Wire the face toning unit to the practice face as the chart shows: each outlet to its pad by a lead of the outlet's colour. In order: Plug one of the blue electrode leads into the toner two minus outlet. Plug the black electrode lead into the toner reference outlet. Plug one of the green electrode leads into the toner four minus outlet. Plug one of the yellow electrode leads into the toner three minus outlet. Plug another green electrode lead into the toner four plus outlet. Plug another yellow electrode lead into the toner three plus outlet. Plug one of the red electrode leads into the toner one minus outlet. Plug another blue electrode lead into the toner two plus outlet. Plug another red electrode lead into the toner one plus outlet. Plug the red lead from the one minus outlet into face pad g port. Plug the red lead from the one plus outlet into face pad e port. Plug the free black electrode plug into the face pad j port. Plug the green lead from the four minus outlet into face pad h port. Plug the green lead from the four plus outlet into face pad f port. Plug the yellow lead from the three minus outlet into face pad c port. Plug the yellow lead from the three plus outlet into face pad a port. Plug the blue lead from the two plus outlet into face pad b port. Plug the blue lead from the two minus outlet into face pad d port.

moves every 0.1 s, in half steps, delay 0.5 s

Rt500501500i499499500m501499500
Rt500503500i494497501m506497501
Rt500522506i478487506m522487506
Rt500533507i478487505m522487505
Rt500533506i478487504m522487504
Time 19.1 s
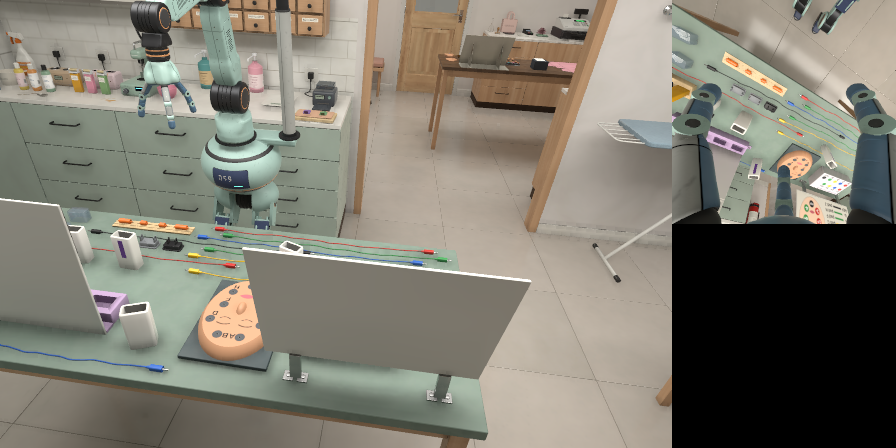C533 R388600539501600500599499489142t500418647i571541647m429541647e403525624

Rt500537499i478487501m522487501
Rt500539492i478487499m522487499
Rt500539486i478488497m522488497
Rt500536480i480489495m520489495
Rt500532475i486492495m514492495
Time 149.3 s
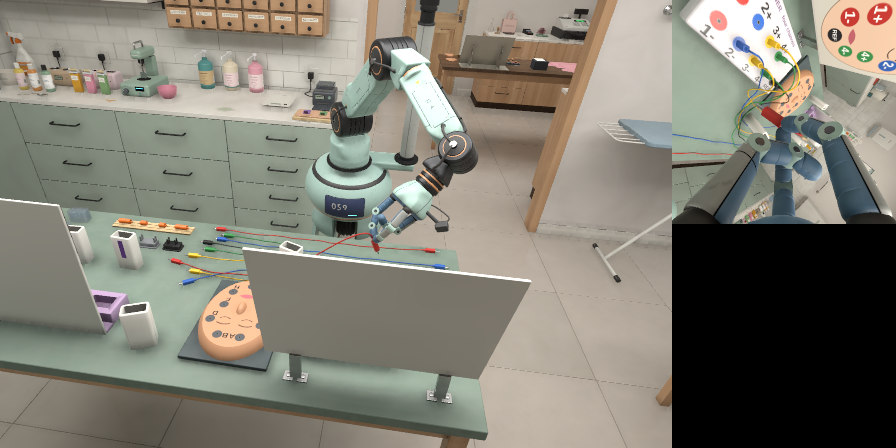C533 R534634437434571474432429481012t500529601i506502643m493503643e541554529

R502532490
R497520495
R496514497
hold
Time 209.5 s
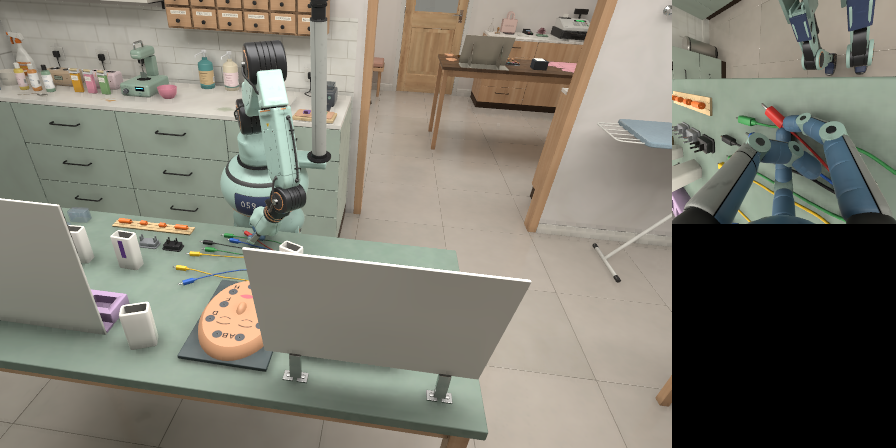C533 R445685516450577541559564451014t500528602i508503644m492504645e460558524

R585418452487490465500
R590422447487492465500
R591426443485492462500
R590430439485490462500
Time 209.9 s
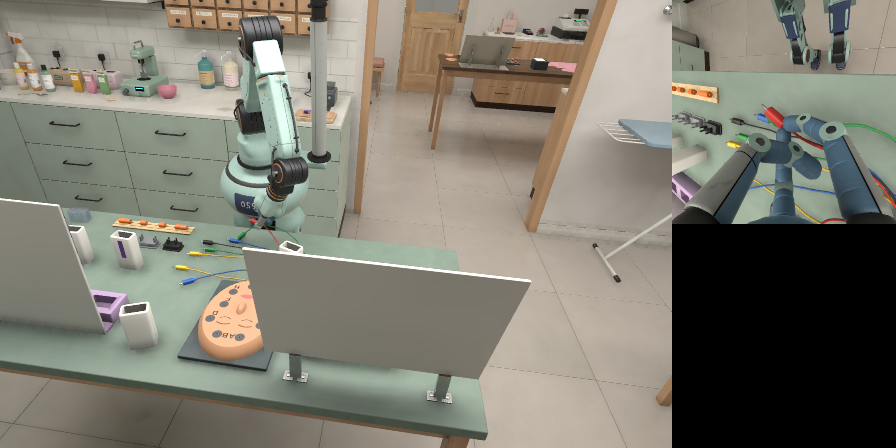C533 R454667510461586533570551450014t500528602i508503644m492504645e456546535

R587436432485490464500
R585438425485492464500
R579446414485492462500
R567456403483492462500
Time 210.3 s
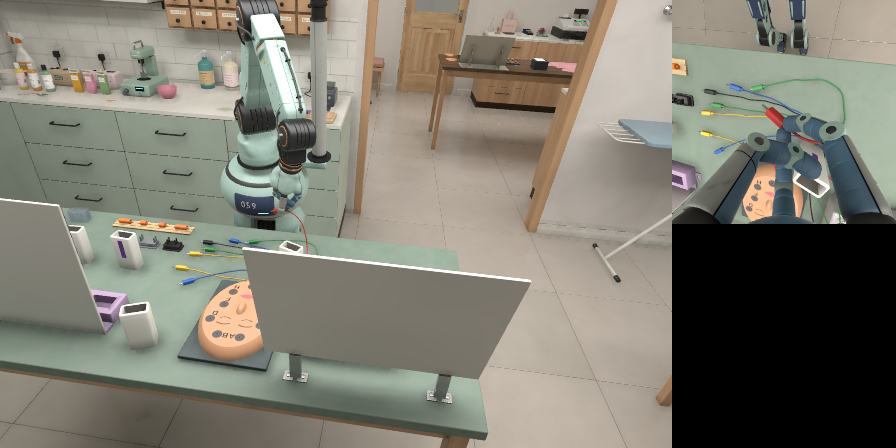C533 R473649499484596521584525451014t500528602i508503644m492504645e453536547

R551472390483492462500
R531488380483492462500
R499512377483490462500
R465534383483490462500
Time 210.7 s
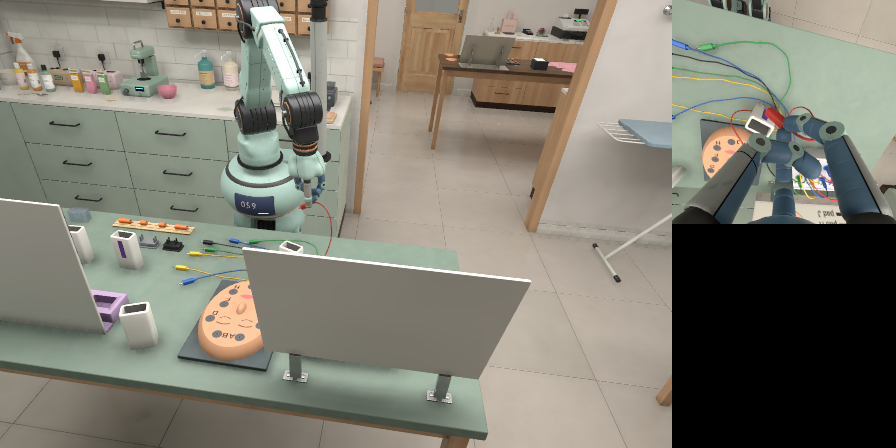C533 R491636486505599511589500455014t500528602i508503644m492504645e453535549

R431552400483492462500
R410564420483492462500
R396568440483492464500
R389572453485492464500
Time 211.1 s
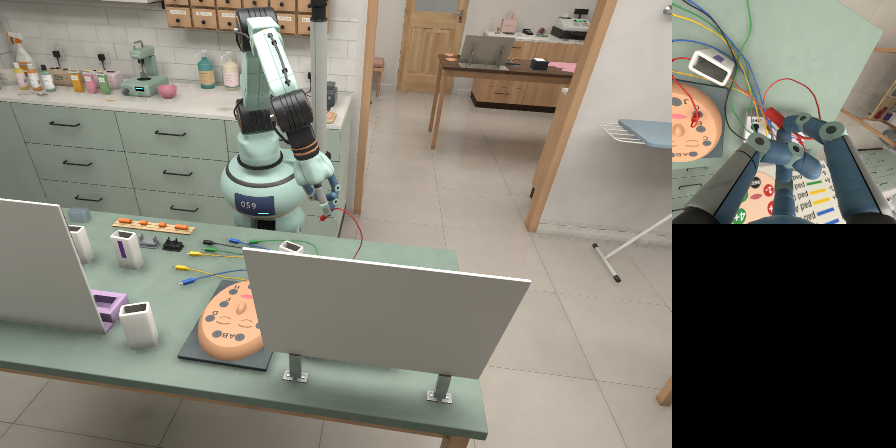C533 R503629459535594500587467464014t500528602i508503644m492505645e454541540

R388574461485492464500
R396574469485492464500
R418570481487494473500
R451558490491498482500
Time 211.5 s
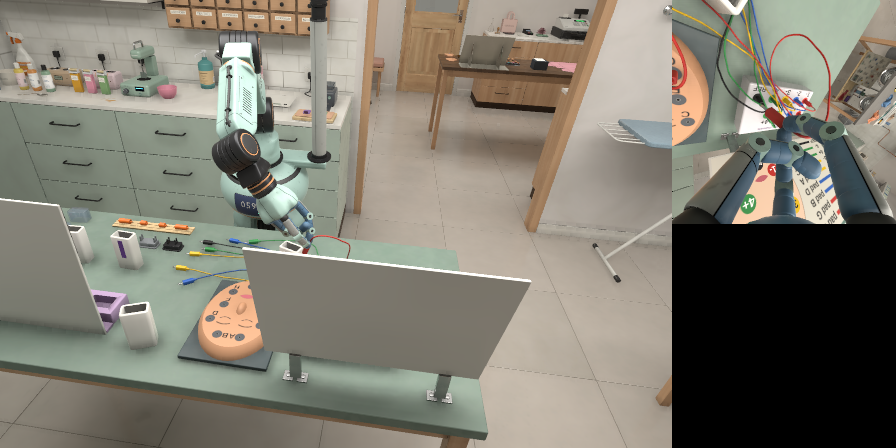C533 R491638441557582494579444474014t500528602i507503644m492505645e445553525

R476544495496498491500
R490530498
R498520500498500500500
R500512500
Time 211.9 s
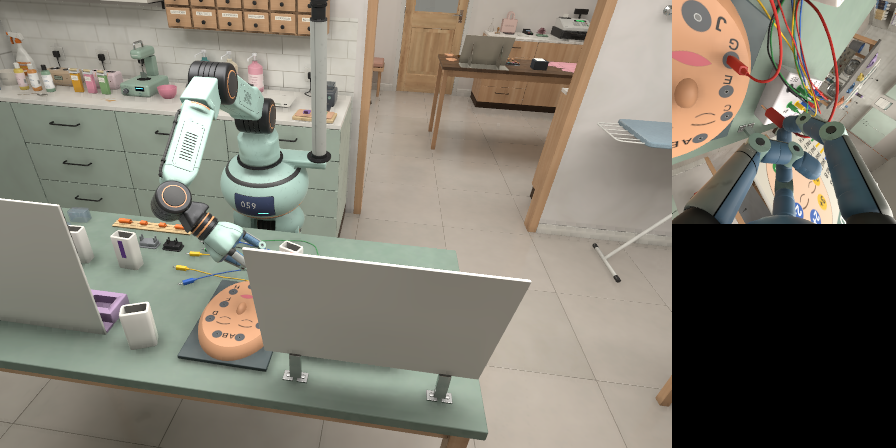C533 R466654432578561489560421488014t500528602i507503644m492505645e429569514

hold
R500502500
hold
hold
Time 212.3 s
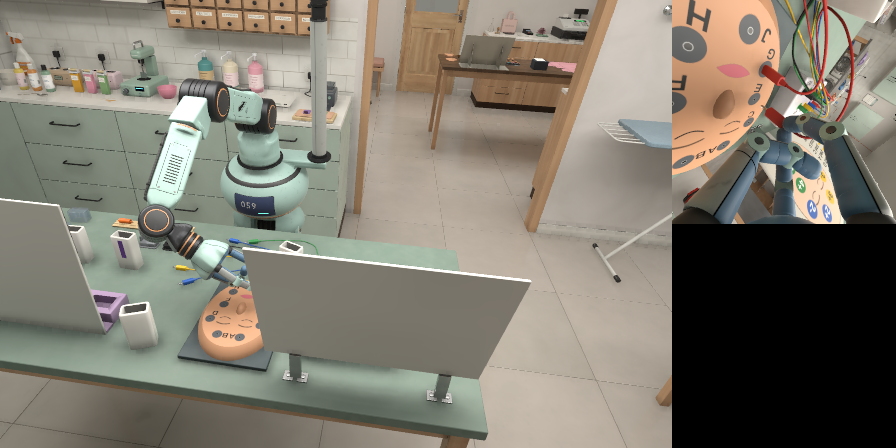C533 R461663431582556489556417491014t500528602i507503644m492505645e423579510

R505510495506500501500
R510520490510500502500
R513520488508500502500
R510514490
R505510495
R502506498
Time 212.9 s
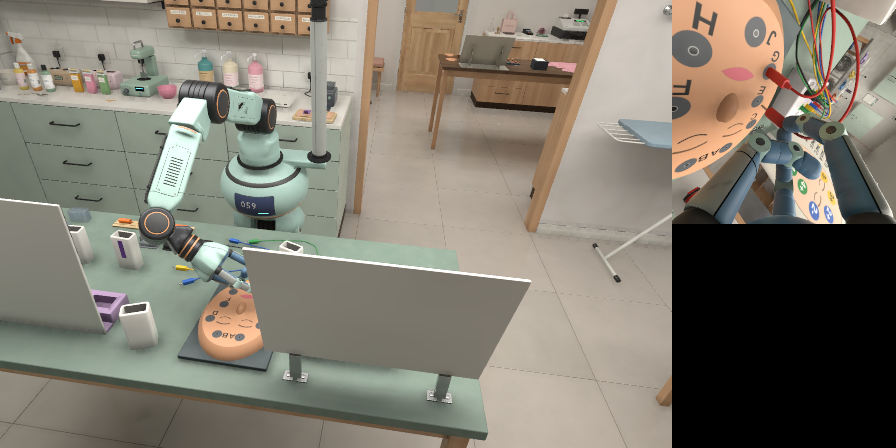C533 R461664431582556488555417492014t500528602i507503644m492505645e423580509

R498504502
R495504503
hold
Rt500500499
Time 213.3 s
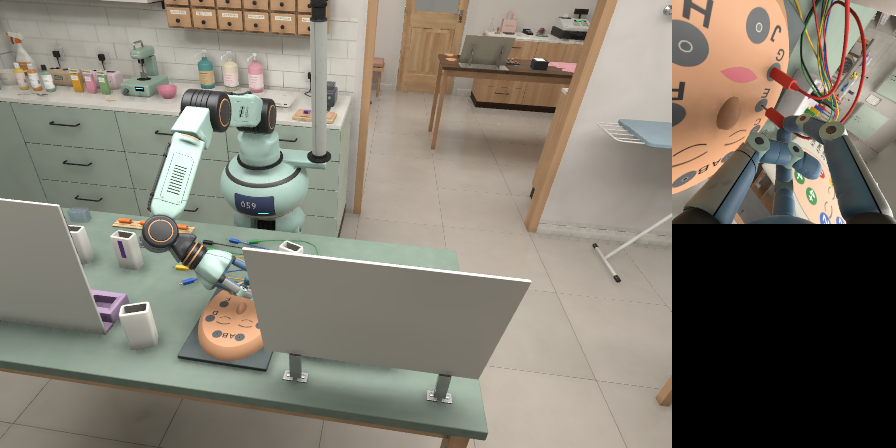C533 R463668428581557491556418487014t500528602i507503643m493505644e424586507

hold
hold
R498508500t500500501
R498514502
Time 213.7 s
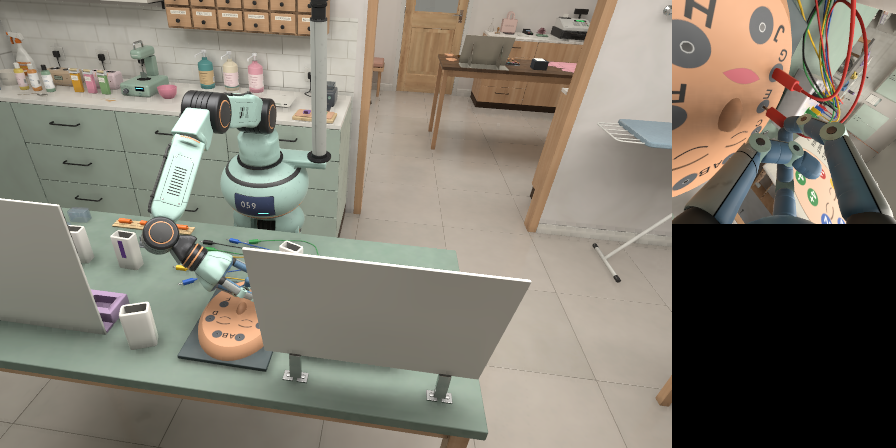C533 R463668429581557491556418488014t500528602i507505644m493506644e424586507

R496520501
R493524503i491496495
R493526505
R495524503t500500499
R502520498t500500498i491491494
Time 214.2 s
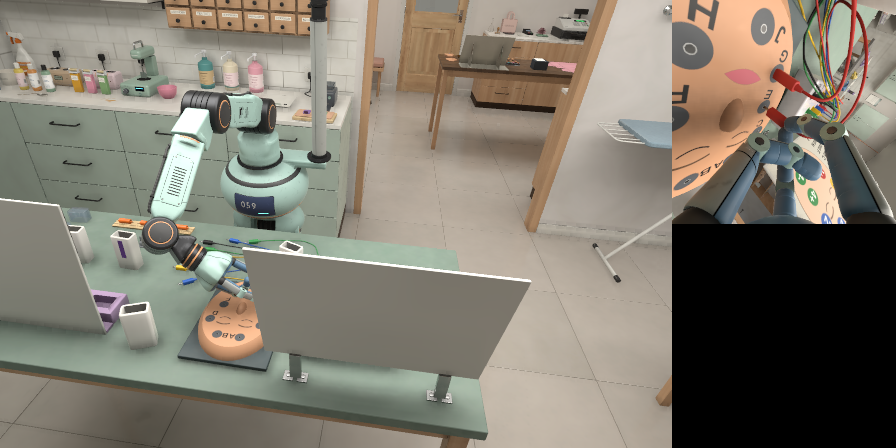C533 R463668428582557491556418488015t500528602i507505644m493506644e424586507

R509512494m509491494
R511500496
R510488500t500500501m508492495
R506490501i491496495m508495495
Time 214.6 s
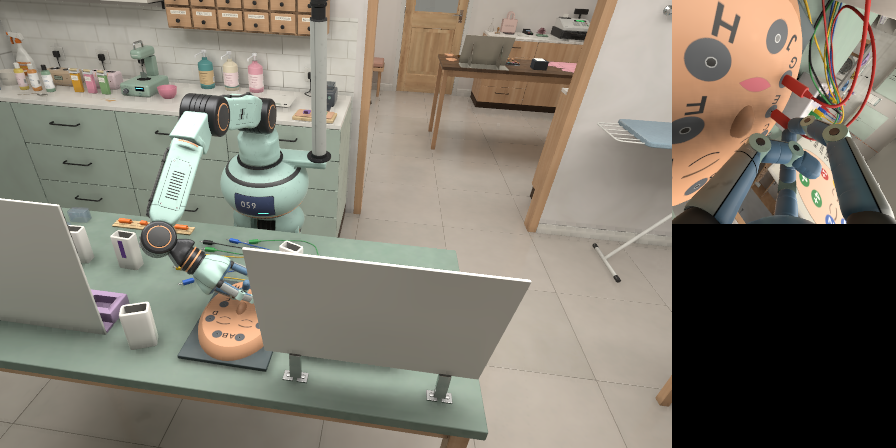C533 R461671429582557491556418488020t500528603i507510645m493512645e423588506

Ri492500496m509500496
hold
hold
Rt500500501i510506501m492504500
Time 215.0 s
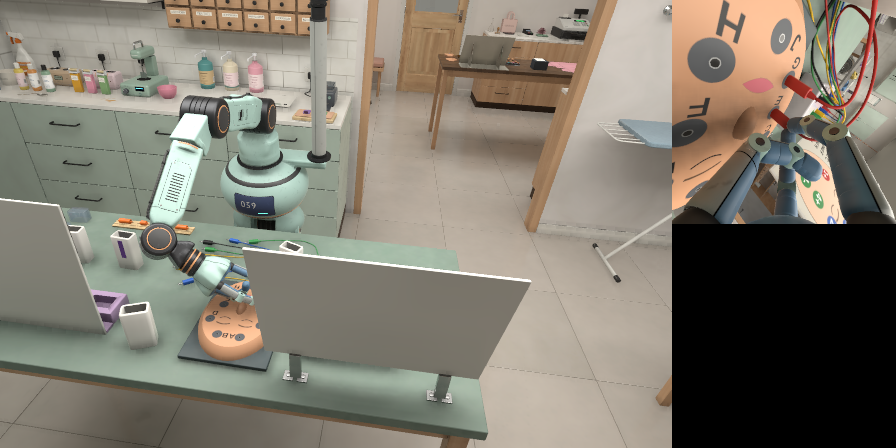C533 R462672429582557491556418488017t500528601i508507644m493509645e423589506

Rt500500499i509505499m491505499
Ri509505499m491505499
Ri508504501m492504501
Ri503501503m497501502
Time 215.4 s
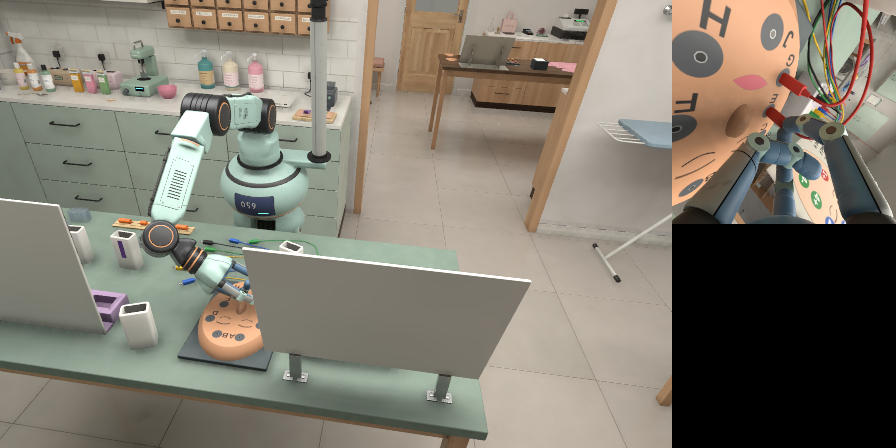C533 R463670429581557491556418488013t500528602i507504644m493505644e424587507

R500500500t500500501i500500504m500499503
hold
Ri497499501
Rt500500501
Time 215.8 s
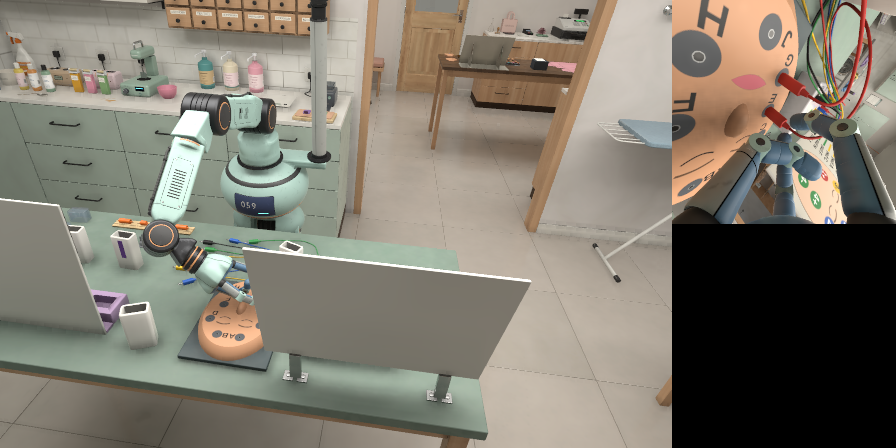C533 R463670429581557491556418488026t500528601i515508642m485509643e424587507

Rm501500501
hold
hold
R483488505501500504500
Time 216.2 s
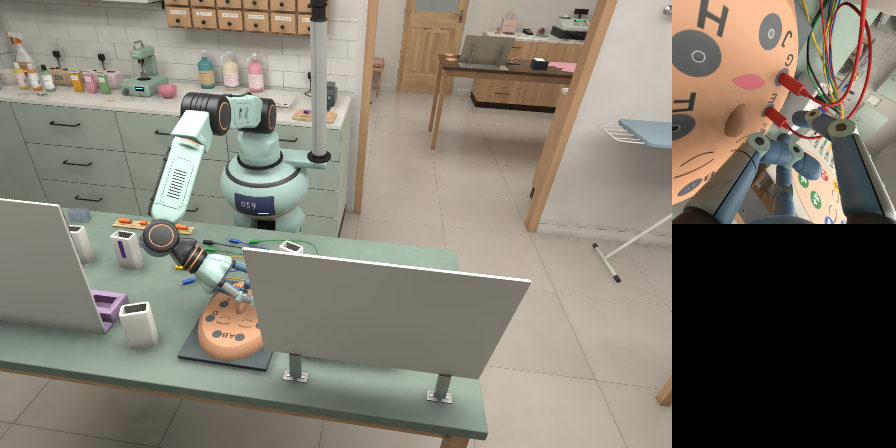C533 R463670429581557491556418488027t500528602i516509647m484509646e424587507

R464474515502500509500
R452468535504500521500
R450472555505498536500
R453480568505498546500
R460490577506498552500
R465496583507498555500
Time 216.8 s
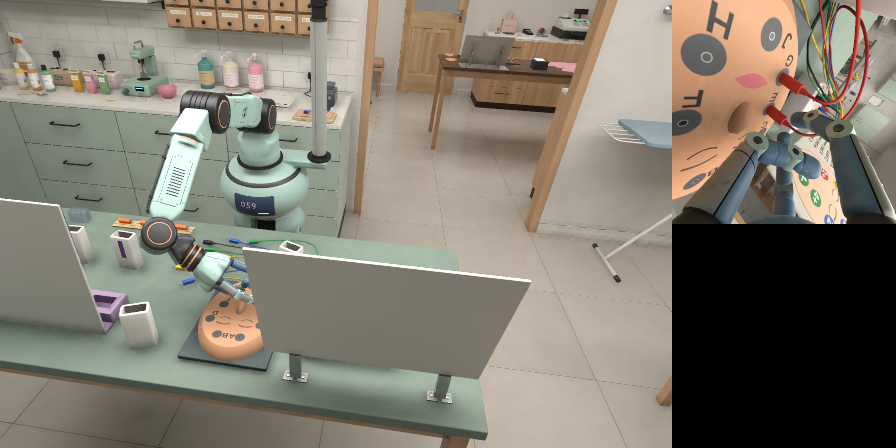C533 R460668429580559491558420487026t500529603i515509646m485509647e423586507

R468498585509498555500
R473502584509498555500
R475506585507498555500
R475508585507498555500
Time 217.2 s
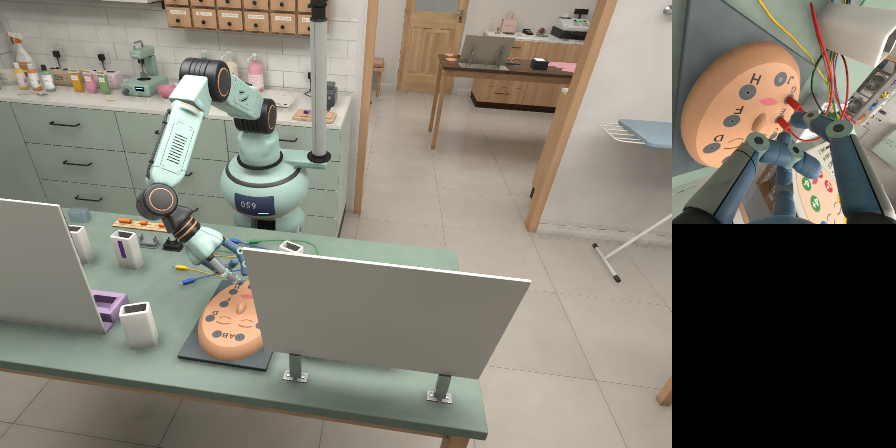C533 R449664442562578493577438485026t500528603i515509646m485509647e424568515

R475510585509498555500
R477514583509498555500
R477516585507498557500
R477518585507498557500
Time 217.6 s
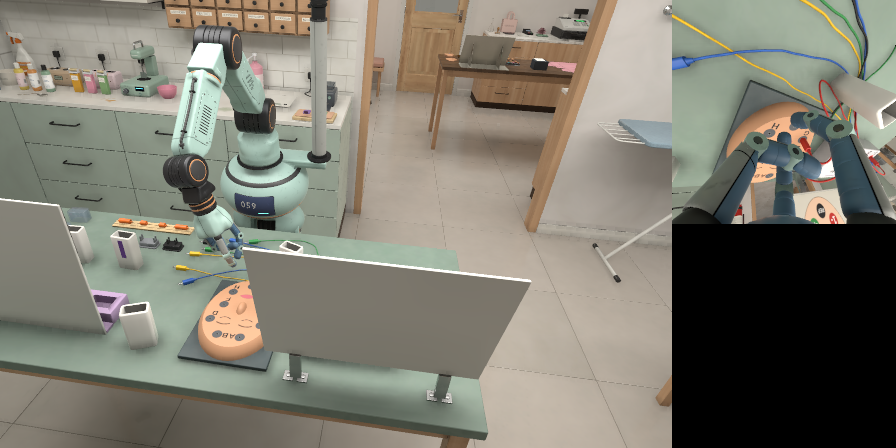C533 R442665460527596499595473483026t500528603i515509646m485509647e431551527

R475520583507500555500
R474526578508500553500
R474532576508498553500
R478532557504498540500
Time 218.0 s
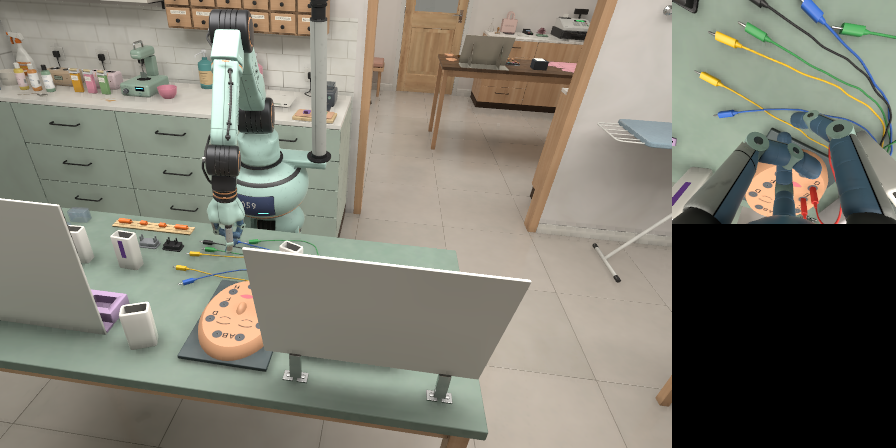C533 R435667479488599504598513484026t500529603i515509646m485509647e438543536

R482532539503500527500
R485526522501500515500
R490522510
R495514505
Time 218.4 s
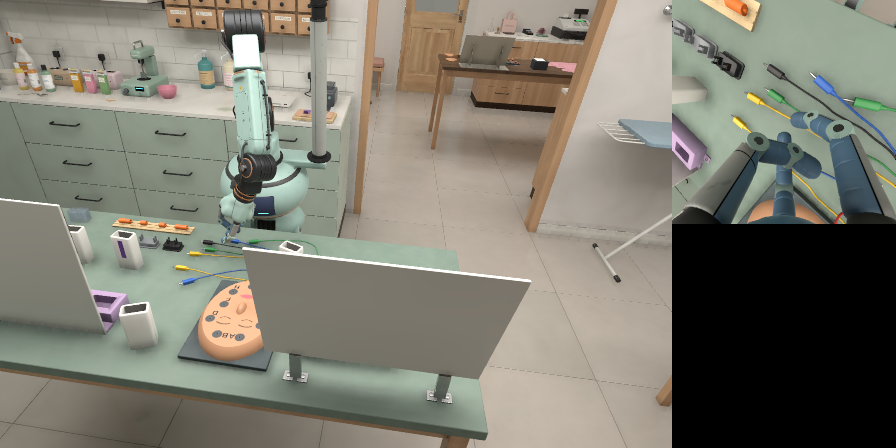C533 R428672497451587509586550486026t500528603i515509646m485509647e446543537

R497508504
hold
R500502500
hold
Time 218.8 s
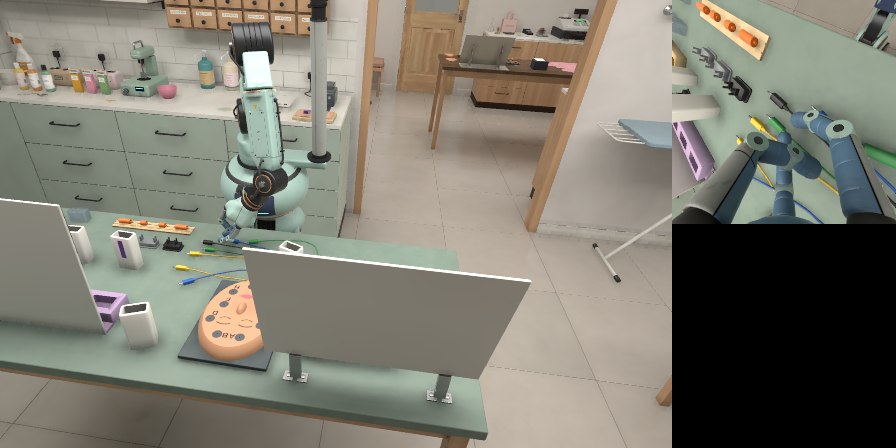C533 R424678505437577510576564487026t500529603i515509646m485509647e452549530

hold
R487508503502482500500
R474516507502464502500
R472522507500472500500
R479522502
R484518501
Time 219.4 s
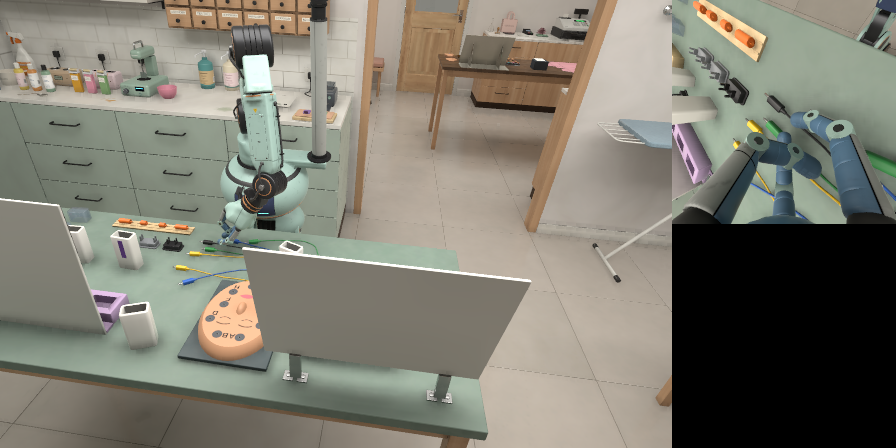C533 R424679505437577510576564487026t500529603i515509646m485509647e452550529

R487512502
R494508501
Ri502502502m498503501
R498504500i504505503m497506502
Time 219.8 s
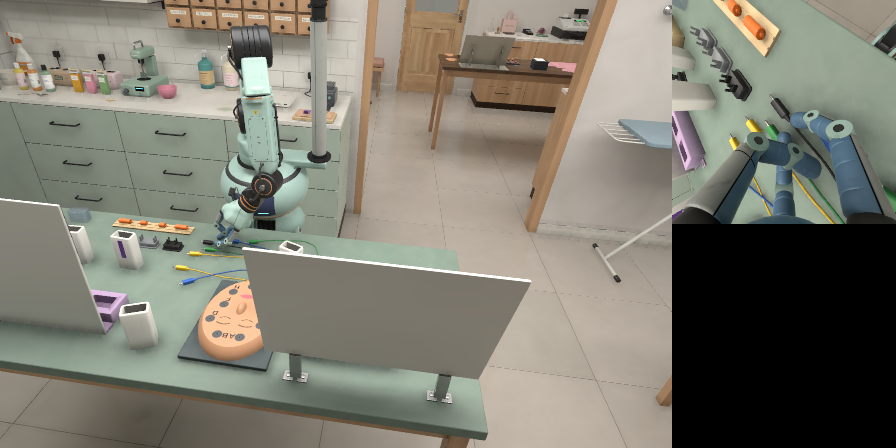C533 R419682506436577500577564501026t500528603i515509646m485509647e451551528

Ri505507504m496509503
Ri493499501m508500500
Ri482492491m518493490
hold
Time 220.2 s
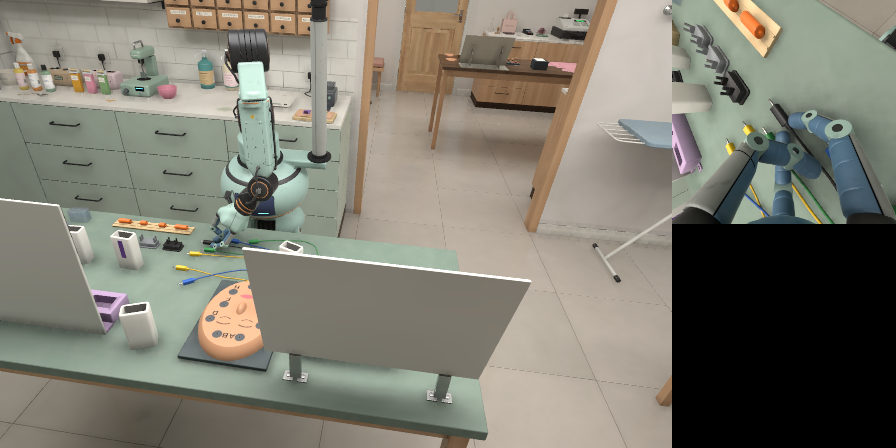C533 R417685506436577499577564501023t500529603i514507645m486506646e450552527

Ri488496493m512495493
R500500500i490500496m510499496
Ri491501496m509500496
Rt500500499i491501496
hold
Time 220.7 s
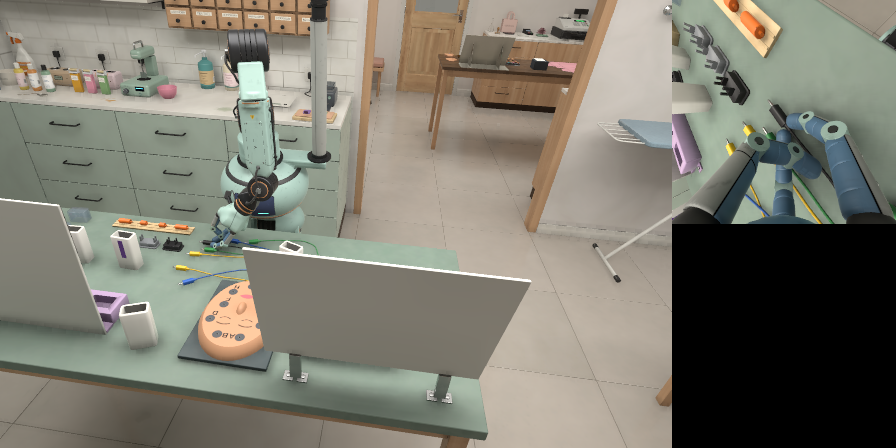C533 R417685506436577499577564501016t500529603i509505646m491505645e450552526

hold
hold
R511476498500500498500
R523448497499500494500
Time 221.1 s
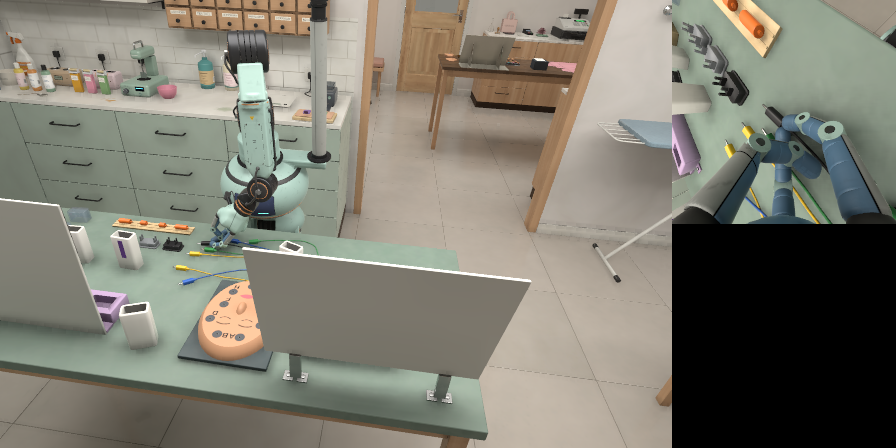C533 R417685506436577500577564501014t500528603i508502644m493503644e449553526

R542428494499502485500
R559418490500502480500
R579414485499502473500
R590418482498504471500
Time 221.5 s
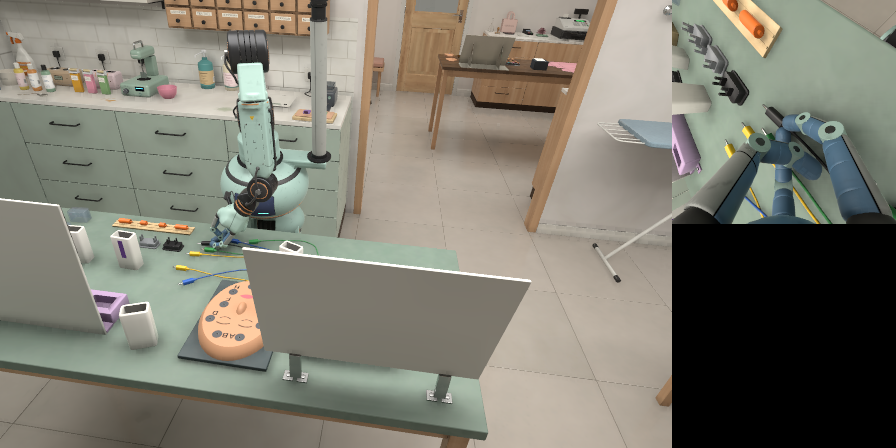C533 R417685506436577500577564501014t500528602i508502644m493503643e449553526

R596424481500504469500
R602428478501502467500
R605434477499502467500
R605438475498504469500
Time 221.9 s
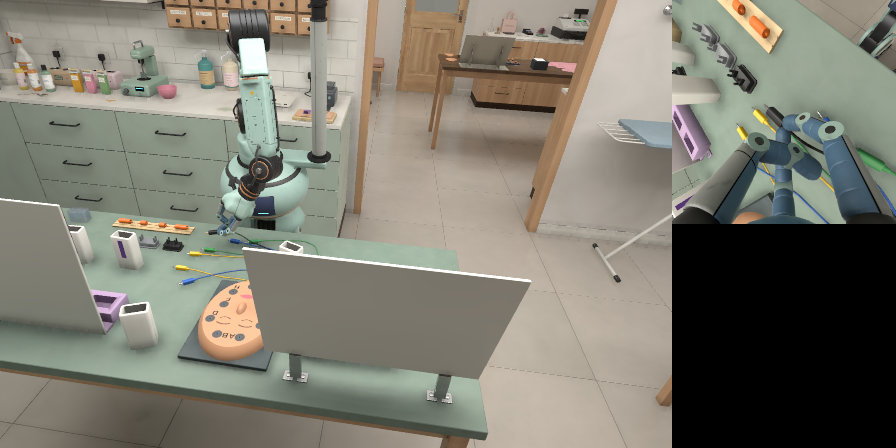C533 R426671505443582499582557500014t500528602i508502644m493503643e449541540

R608436473500504469500
R606438471501502467500
R603438466499502467500
R600436459499502467500
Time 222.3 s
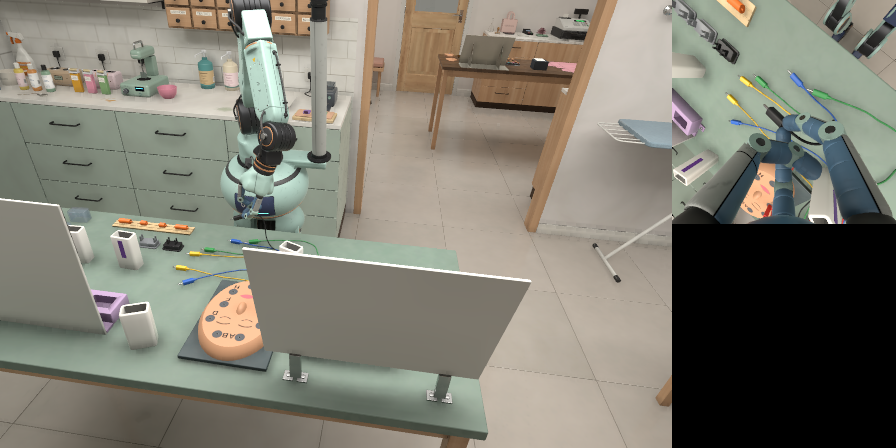C533 R447655500463593499593537498014t500528602i508502644m493503643e448531555

R597438453499502467500
R594438442499504467500
R584444427501504467500
R571450412499502467500
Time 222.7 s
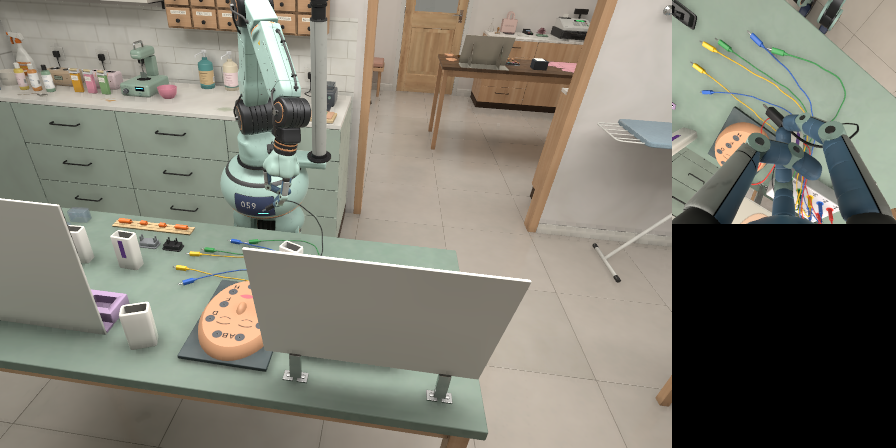C533 R470641495484599498599515496014t500528602i508503644m493503643e448529560

R547464397498502469500
R521480386498504469500
R482504386499502467500
R446526397497502467500
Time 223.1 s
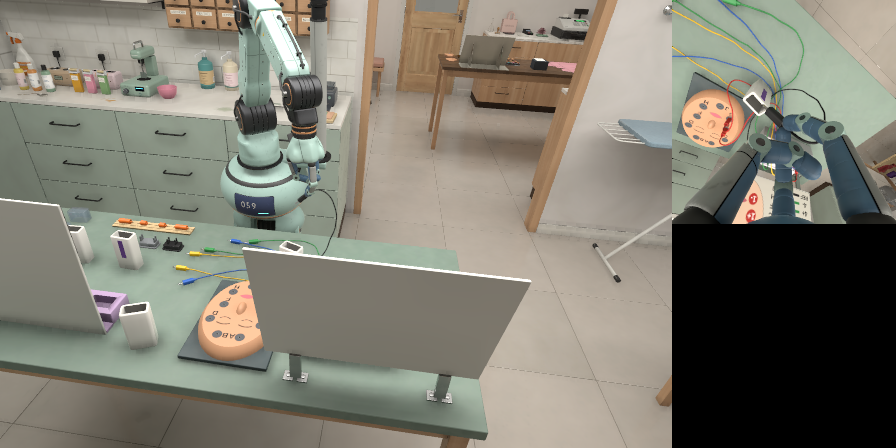C533 R492627484507600497599492494014t500528602i508503644m493503643e450530558

R416546424496504469500
R398560449496504469500
R391568474498504469500
R392574490498504469500
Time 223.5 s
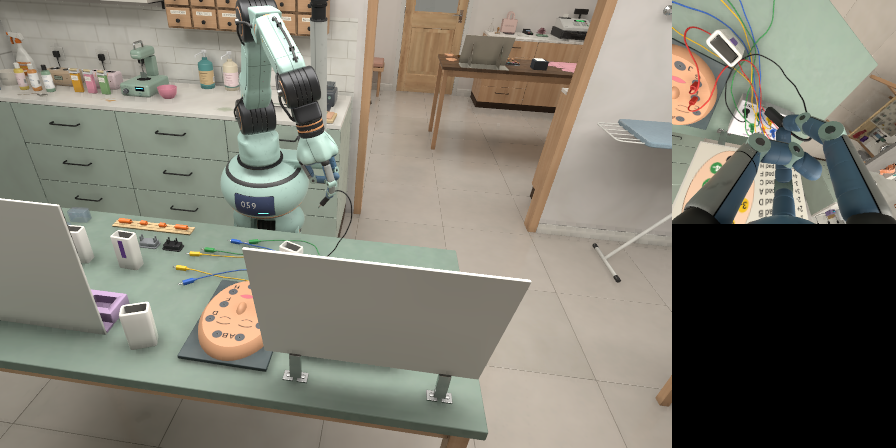C533 R503619463529595496595470492014t500528602i508503644m493503643e453538544

R397578503498502469500
R401580513498502471500
R408584520498502471500
R420584522497502473500
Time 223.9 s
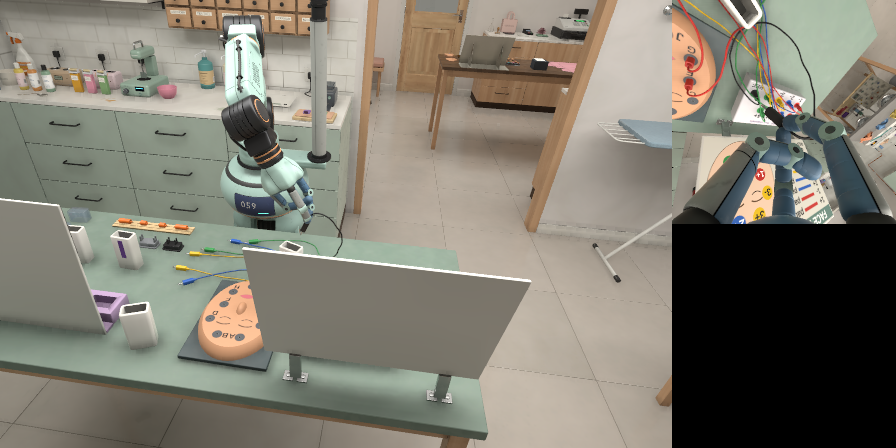C533 R488627446551586494585449491014t500528602i508503644m493503643e445546532

R443574517498502479500
R465560511498502487500
R484542507
R495528505500500498500
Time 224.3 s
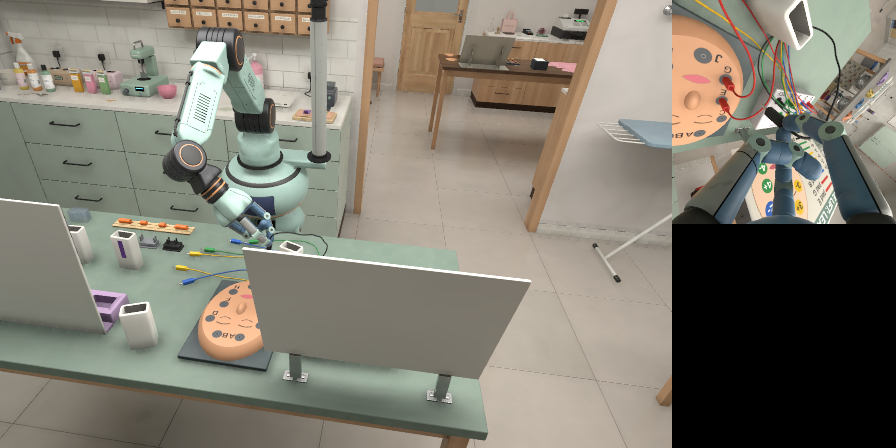C533 R466643446569572491571430490014t500528602i508503644m493503643e431553526

R500516502
R500512500
R500506500
hold
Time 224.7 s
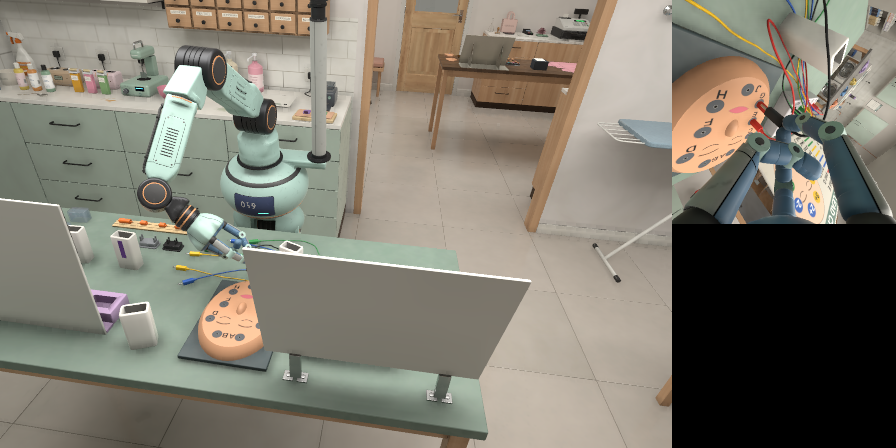C533 R453659450579560489559420490014t500528602i508503644m493503643e420563519

hold
R509508496505500503500
R516518491509500504500
R517520489
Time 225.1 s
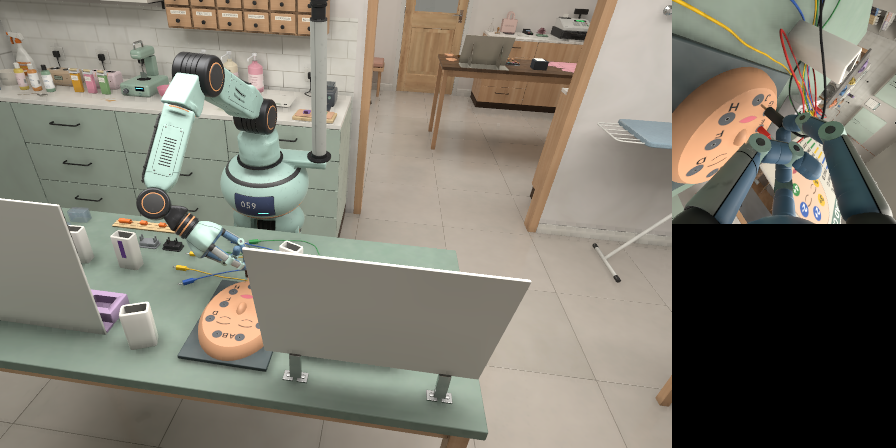C533 R452663450580559489558419490014t500528602i508503644m493503643e419566518

R512516490
R505510495
R500506498
R498504500
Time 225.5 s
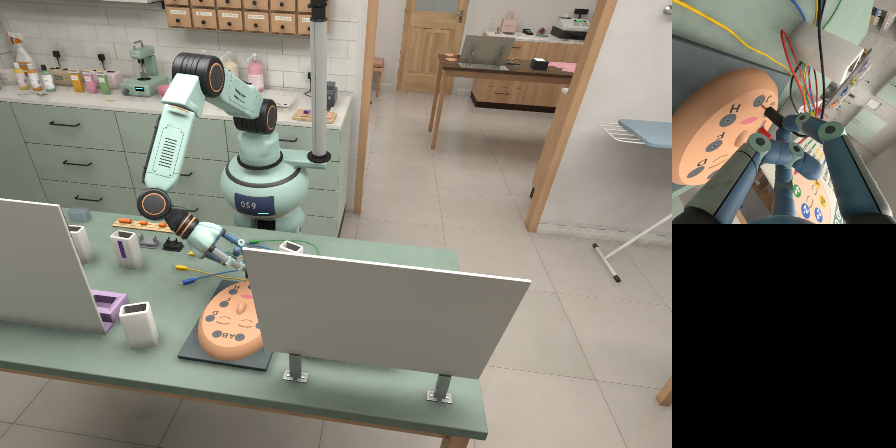C533 R453664450579560490559420489014t500528602i508503644m493503643e419566517

R496504501
hold
hold
hold
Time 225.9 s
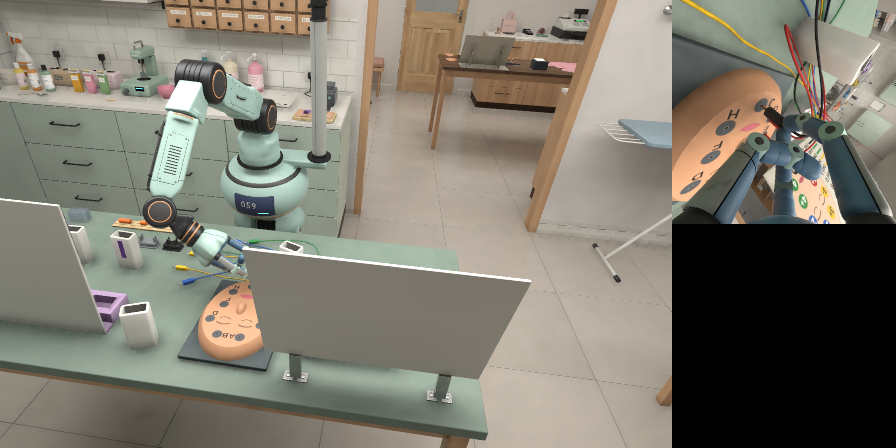C533 R455667448579561492560421487014t500528602i508503644m493503643e421569515

R498508500
R498514502
R495520503
R495522503
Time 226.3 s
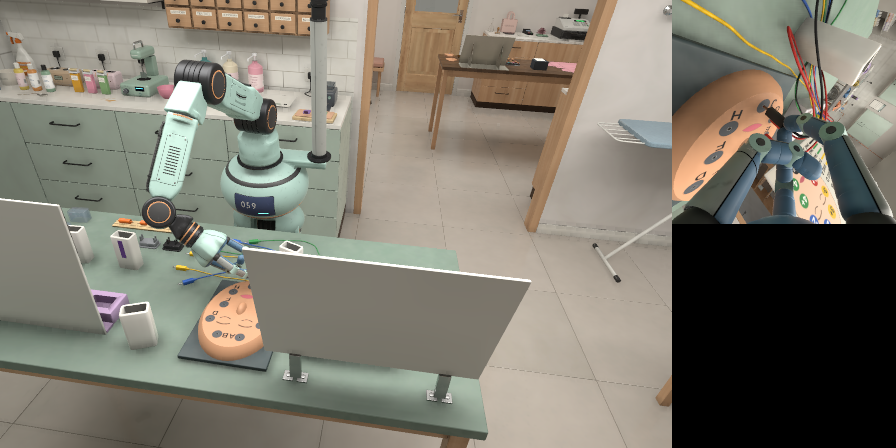C533 R455668448579561491560421487014t500528602i508504645m493505644e420570515

R495522503t500500501
R496522501i491494495
R502518498t500500499i491492494m509491494
R511510494
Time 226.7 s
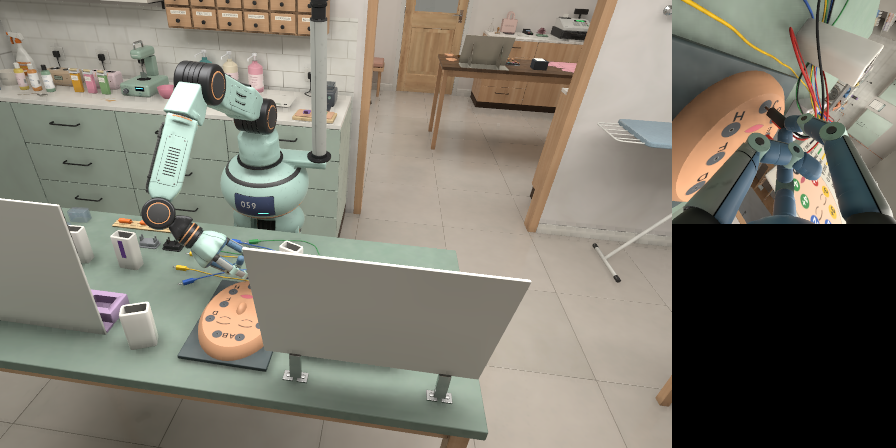C533 R454669448579561491560421487015t500528602i508505645m493506644e420570515

R511498496
R508488500m508493495
R506488501t500500501i490496496m508496496
hold
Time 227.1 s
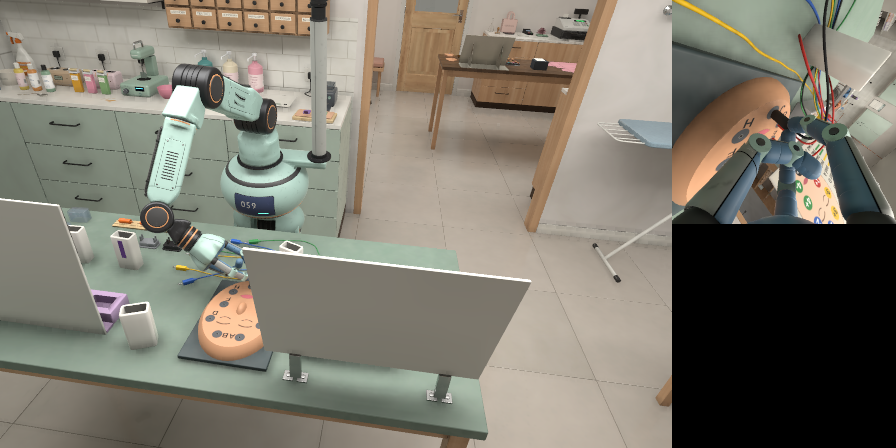C533 R453672449579560491559420487019t500528602i508509645m492510644e419572514

Ri490499496
Ri489498495
Ri505504501m491505501
Ri509505499m491505499
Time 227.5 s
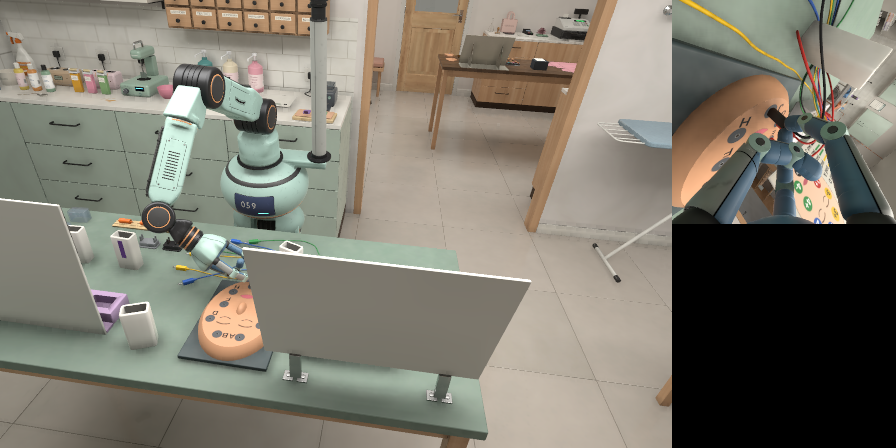C533 R454671448579561491559421487014t500528601i508503644m493504643e420572514

Rt500500499i509506499m491506499
Ri511507501m491505501
Ri505504503m497502503
Ri501502503m501501504
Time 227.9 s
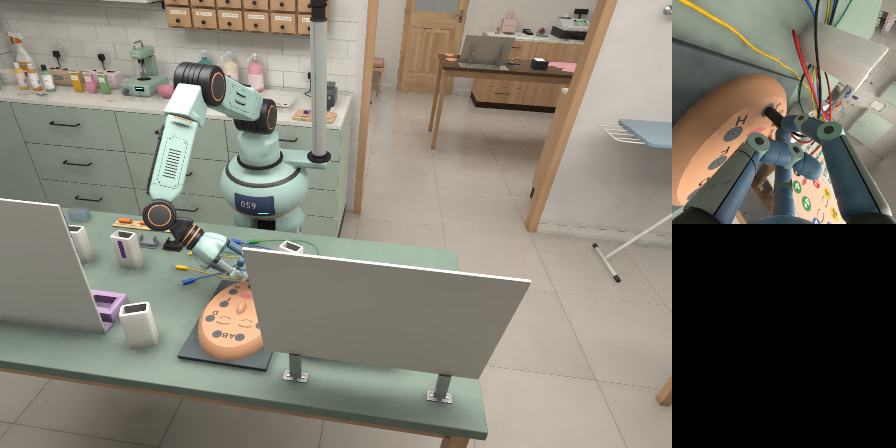C533 R455670448579561491560421487012t500528602i507501644m493503643e420571515

Rt500500501i497500502m503499503
hold
Rt500500501
Rm501500500
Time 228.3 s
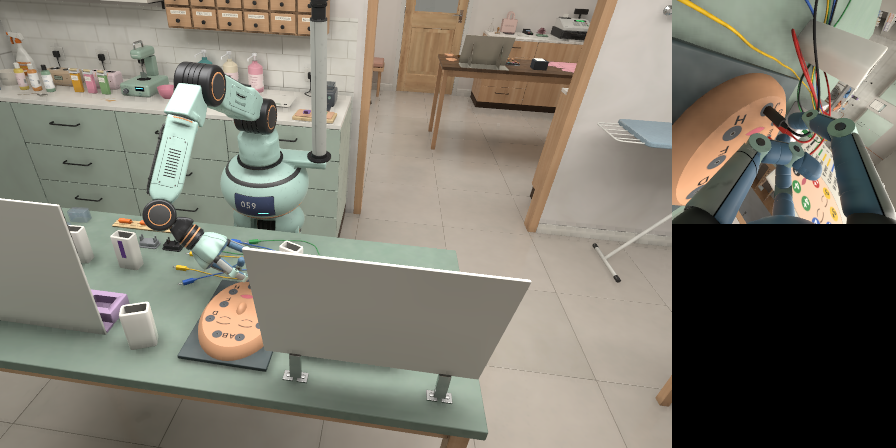C533 R455670448579561491560421487026t500528601i515507643m484508642e420571515

hold
hold
R485486505499498504500
R468474516500498510500
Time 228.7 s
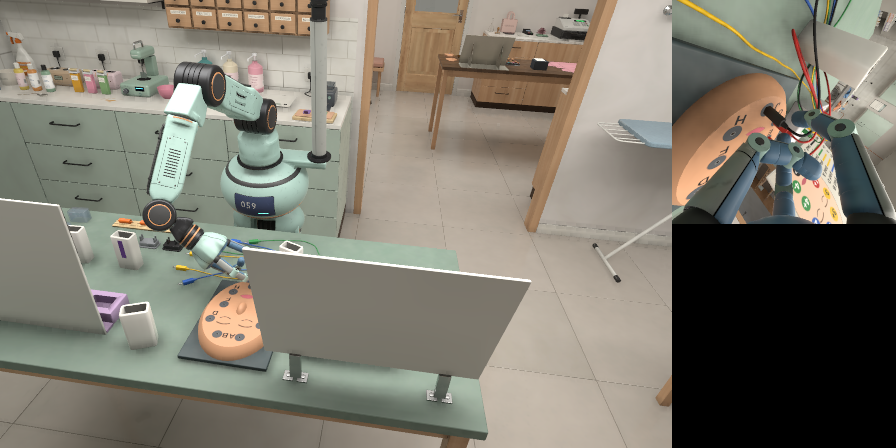C533 R455670448579561491560421487028t500528602i517509646m483509646e420571515

R468470536499496524500
R479472555498492538500
R493480566496490548500
R504492570497488553500
R512498570497488553500
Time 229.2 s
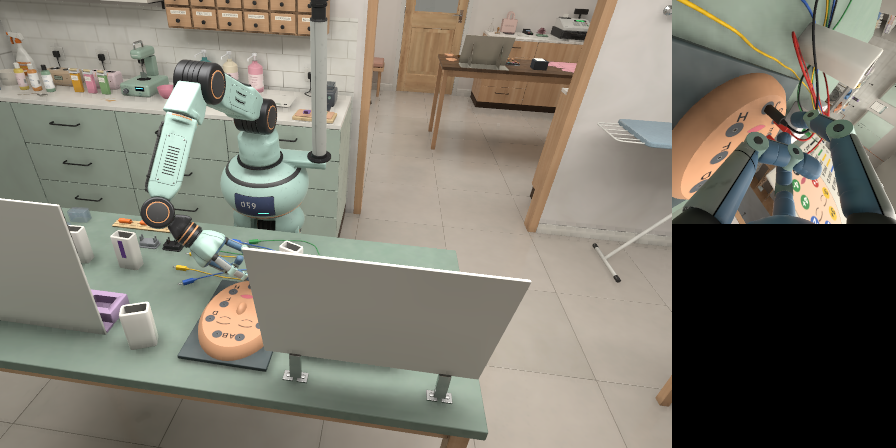C533 R452668449578563492561422487026t500529602i515508646m485509647e420570515

R517502569497488553500
R519504569497488553500
R520508570497488553500
R521508566497490553500
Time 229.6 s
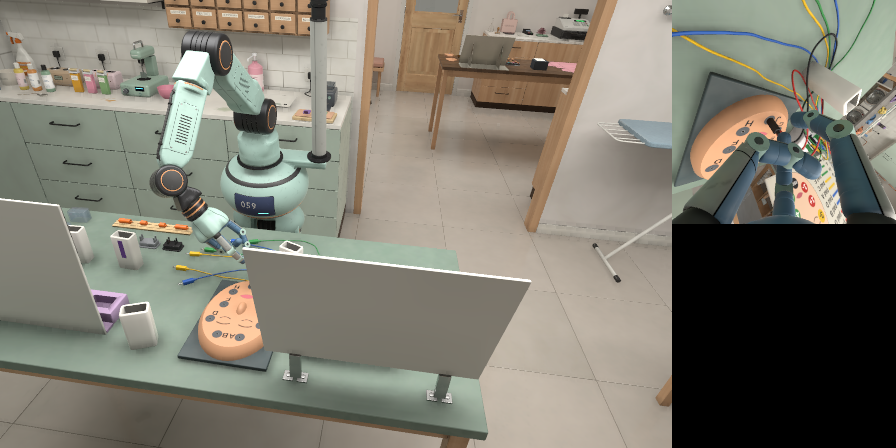C533 R448664462557582494582443493026t500528602i515508646m485509647e424554525

R522510564497490553500
R524512564496490550500
R524514564496490550500
R524516564498490551500
